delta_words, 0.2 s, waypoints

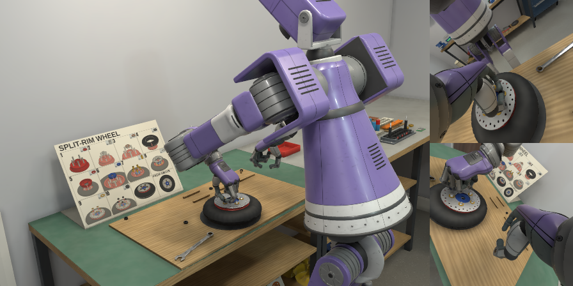R 157 587 1476, 0 100 0, -96 0 27, 12, tips 18 27 106, 17 66 108, 6 43 74, -10 40 66. L 7 641 1328, 0 100 0, -74 0 67, 2, tips 17 -34 106, 20 -57 108, 7 -45 64, -10 -43 56. Base. Camera 709, -1 31 95, 100 5 0

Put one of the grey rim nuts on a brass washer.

R right 0 tipaway 0 open 1t500499501i500500500m500500500r500500500 L left 1 down 1 tipaway 1 tipright 1 close 2t500498499i500502499m500500499r500500499 B500500500
